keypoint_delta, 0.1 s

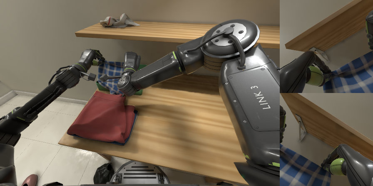R -54 254 493, -1 53 85, 9 -85 52, 0, tips 12 46 124, 21 47 125, 3 56 126, -12 47 122, -28 49 109. L -218 256 521, 31 53 79, -9 84 -53, 0, tips 14 -36 125, 20 -50 125, 5 -53 124, -12 -47 121, -28 -49 109. Base. Head 0 46. Camera 473, 0 72 70, 100 0 0

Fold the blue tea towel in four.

R502501506498498500498498500t507528486i497484493m501490495r500501500l500500500 L501501505500499500500499500t505469486i500517493m500504498r500500500l500499500 B500500500
